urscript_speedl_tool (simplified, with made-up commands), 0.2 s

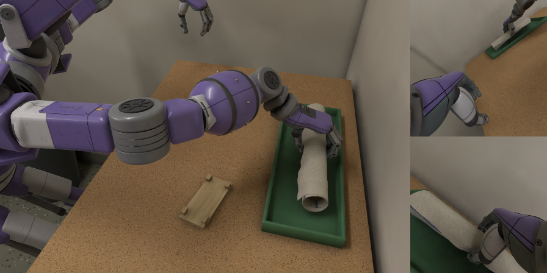R 263 553 644, 23 97 -4, 96 -23 -16, 44, tips 18 16 124, 21 75 125, 4 74 126, -13 73 122. L -37 452 1121, 0 100 0, -96 0 28, 42, tips 15 -18 125, 21 -75 125, 4 -75 125, -13 -76 121. Camera 604, 0 62 78, 100 0 0

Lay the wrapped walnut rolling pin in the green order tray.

right: speedl(in_tool([0.004, -0.048, 0.052, 0.21, 0.01, 0.00]), a=5)
right: rq_move(178)
right: set_thumb([0.000, 0.000, 0.000])
right: set_index([0.000, 0.000, 0.000])
right: set_middle([0.000, 0.000, 0.000])
right: set_ring([0.000, 0.000, 0.000])
left: speedl(in_tool([0.000, 0.000, 0.000, 0.00, 0.00, 0.00]), a=5)
left: rq_move(142)
left: set_thumb([0.000, 0.000, 0.000])
left: set_index([0.000, 0.000, 0.000])
left: set_middle([0.000, 0.000, 0.000])
left: set_ring([0.000, 0.000, 0.000])
